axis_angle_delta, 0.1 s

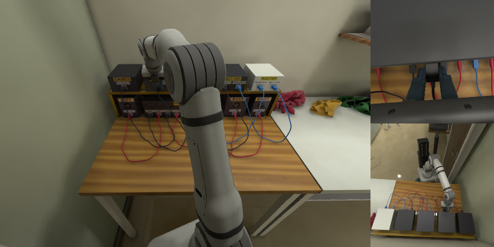R 702 -10 993, 36 -13 -93, -35 -94 0, 20. Base. Head -21 41. Camera 3 120 1359, 70 -27 -66, -36 -93 0

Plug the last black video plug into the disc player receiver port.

position: 0.1 -0.1 0.0; rotation: -0.62 0.06 -0.78 0.2; gripper: 0.0
base: 0.0 0.0 0.0
